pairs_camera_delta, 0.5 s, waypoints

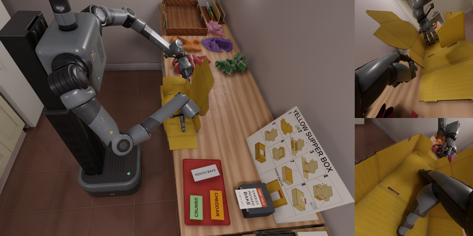R 26 13 1176, -3 66 75, -12 -75 65, 96, tips 19 -32 112, 33 140 100, 6 151 105, -21 138 103. L 56 -260 1363, 14 83 53, -47 -42 78, 0, tips 35 -77 94, 30 -110 121, 6 -40 65, -13 -38 59. Base. Camera 1743, 6 -62 -78

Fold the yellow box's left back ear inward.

R: position x=-2 y=+8 z=+7 rotation rx=+0.0 ry=-0.5 rz=+0.4 thumb thumb_x=+1 thumb_y=+3 thumb_z=+2 index index_x=+0 index_y=+0 index_z=+1 middle middle_x=+0 middle_y=-5 middle_z=+5 ring ring_x=+0 ring_y=+1 ring_z=+0 | L: position x=-41 y=+27 z=-7 rotation rx=-5.2 ry=+5.9 rz=+4.0 thumb thumb_x=+0 thumb_y=+0 thumb_z=+0 index index_x=+0 index_y=+1 index_z=-1 middle middle_x=+0 middle_y=+0 middle_z=+0 ring ring_x=+0 ring_y=+0 ring_z=+1 | base forward=+0 left=+0 turn_left=+0.0
